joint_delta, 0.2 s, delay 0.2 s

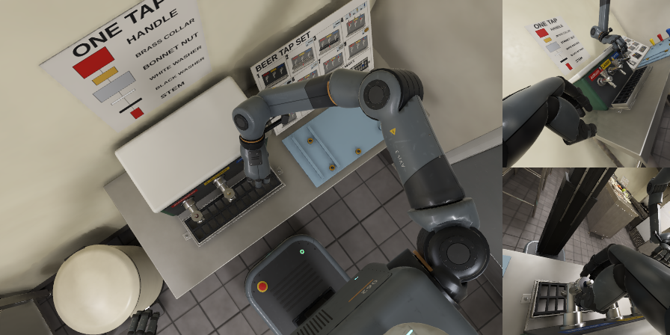R joints 87 44 -127 78 -26 61 44, 458 -112 987, 1 0 -100, -84 55 -1, 26, tips 17 23 123, 25 67 125, 6 65 124, -13 41 67. L joints -40 41 9 92 -48 58 68, 330 371 976, 37 -39 -84, -61 59 -53, 22, tips 17 -27 123, 25 -66 124, 6 -66 125, -14 -66 121. Torso joints 844. Base. Camera 316 44 2107, 15 -13 -98, -65 -76 0

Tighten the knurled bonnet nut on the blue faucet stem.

R479609511622554304671481t501517497i499492498m500494498r500500497 L500500501498501502499501t500501500i500500500m500500500r500500500 B500500500
